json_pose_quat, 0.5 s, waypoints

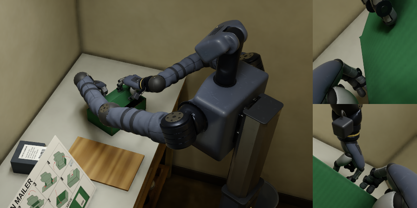R 542 -22 145, 36 0 -93, 93 1 36, 44, tips 14 19 124, 24 78 125, 6 78 125, -10 41 63, -21 40 57. L 670 18 53, 0 0 -100, -23 97 0, 17, tips 15 -31 125, 24 -63 125, 6 -62 125, -10 -40 66, -22 -39 60. Base. Camera -499 1075 1486, 45 -58 -68, -76 -64 4
{"right": {"position": [0.542, -0.022, 0.145], "rotation": [0.128, 0.693, 0.697, 0.128], "gripper": 0.044, "thumb": [0.014, 0.019, 0.124], "index": [0.024, 0.078, 0.125], "middle": [0.006, 0.078, 0.125], "ring": [-0.010, 0.041, 0.063], "little": [-0.021, 0.040, 0.057]}, "left": {"position": [0.670, 0.018, 0.053], "rotation": [0.002, -0.116, 0.993, 0.000], "gripper": 0.017, "thumb": [0.015, -0.031, 0.125], "index": [0.024, -0.063, 0.125], "middle": [0.006, -0.062, 0.125], "ring": [-0.010, -0.040, 0.066], "little": [-0.022, -0.039, 0.060]}, "base": [0.000, 0.000, 0.000]}

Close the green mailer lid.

{"right": {"position": [0.538, -0.022, 0.126], "rotation": [0.208, 0.673, 0.677, 0.212], "gripper": 0.025, "thumb": [0.015, 0.024, 0.123], "index": [0.023, 0.072, 0.125], "middle": [0.006, 0.073, 0.125], "ring": [-0.010, 0.041, 0.062], "little": [-0.021, 0.040, 0.056]}, "left": {"position": [0.671, 0.018, 0.053], "middle": [0.006, -0.063, 0.125], "little": [-0.021, -0.039, 0.059]}}
